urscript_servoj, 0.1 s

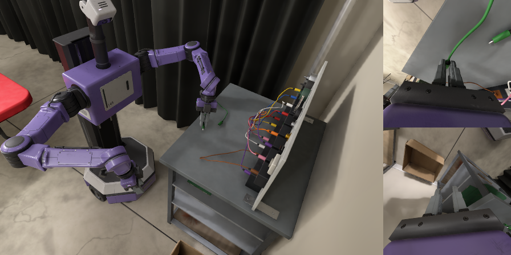R joints 106 67 81 101 -51 -94 16, 543 -296 832, 20 21 -96, -72 70 0, 27. L joints 110 45 79 93 -45 -87 17, 564 139 864, 16 -30 -94, 83 56 -4, 12. Torso joints 548. Base. Camera 923 -604 1674, -35 60 -72, 82 57 8
servoj([1.8512, 1.1633, 1.4206, 1.7560, -0.8902, -1.6327, 0.2753]) # right
rq_move(180) # right
servoj([1.9238, 0.7812, 1.3817, 1.6297, -0.7845, -1.5203, 0.2986]) # left
rq_move(223) # left
set_torso([0.548])
set_base([0.000, 0.000, 0.0000])

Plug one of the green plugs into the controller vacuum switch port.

servoj([1.8508, 1.1637, 1.4207, 1.7563, -0.8907, -1.6316, 0.2748]) # right
servoj([2.0575, 0.6652, 1.2270, 1.7557, -1.0634, -1.3492, 1.0885]) # left
rq_move(255) # left
